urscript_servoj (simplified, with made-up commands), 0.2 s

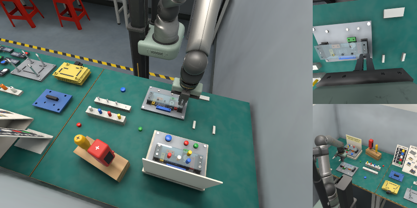R joints 47 34 -27 109 21 42 5, 219 -452 902, 0 0 -100, 100 -1 0, 8. Torso joints 520. Base. Camera 184 -849 1440, -11 55 -83, 97 26 4
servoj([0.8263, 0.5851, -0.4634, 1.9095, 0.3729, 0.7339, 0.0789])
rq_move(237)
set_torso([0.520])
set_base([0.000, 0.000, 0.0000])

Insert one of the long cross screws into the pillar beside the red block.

servoj([0.8321, 0.6010, -0.4528, 1.9147, 0.3845, 0.7116, 0.0719])
rq_move(254)
